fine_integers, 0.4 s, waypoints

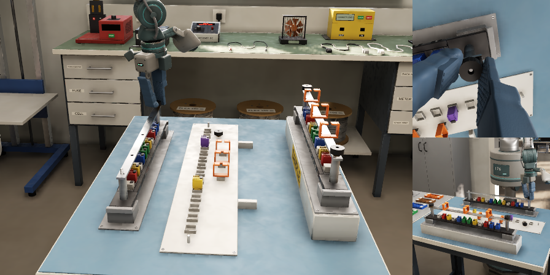R 449 386 106, 3 11 -99, 30 95 11, 22. Base. Camera 874 -800 504, -22 90 -38, 97 24 1
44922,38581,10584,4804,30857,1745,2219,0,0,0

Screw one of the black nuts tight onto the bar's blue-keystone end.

45115,38642,10636,6293,30527,1795,1538,7,-17,-2
